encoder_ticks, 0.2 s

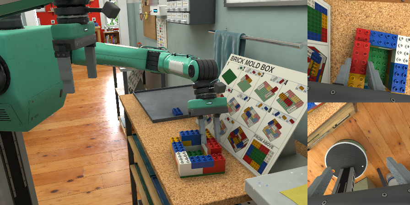R joints 127 58 -93 128 -57 100 -108, 382 -241 306, 0 0 -100, 0 -100 0, 110. L joints 78 19 -79 82 82 -72 -13, 670 -38 68, 12 -39 -91, -96 -28 -1, 30. Torso joints 545. Base. Camera 649 -786 451, -18 92 -33, 98 18 -5
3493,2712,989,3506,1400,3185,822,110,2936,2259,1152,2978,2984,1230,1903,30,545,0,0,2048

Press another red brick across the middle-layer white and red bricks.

3494,2713,989,3508,1401,3185,823,110,2936,2259,1152,2979,2983,1229,1907,21,546,0,0,2048
